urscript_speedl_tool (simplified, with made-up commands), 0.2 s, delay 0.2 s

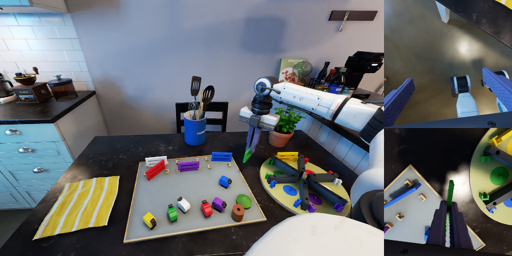R 240 405 506, -3 100 -5, 76 -1 -65, 6. L -362 328 22, 0 100 0, 74 0 67, 128. Base. Head -42 31. Camera 528, 0 51 86, 100 0 0

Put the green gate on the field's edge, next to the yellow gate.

right: speedl(in_tool([0.079, 0.156, 0.051, 0.04, -0.02, -0.36]), a=5)
right: rq_move(254)
left: speedl(in_tool([0.000, 0.000, 0.000, 0.00, 0.00, 0.00]), a=5)
left: rq_move(0)
set_base([0.000, 0.000, 0.00])
set_head([0.00, 0.00])
